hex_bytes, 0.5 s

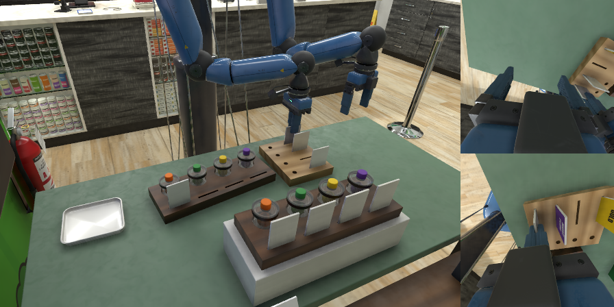R 221 518 914, 0 100 0, 40 0 -92, 4. L 430 454 954, 0 100 0, -83 0 -56, 94. Base. Camera 1466, 1 56 83, 100 -1 0

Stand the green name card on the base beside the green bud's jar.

7F5805700800800800FFF800800800800800800000800800800
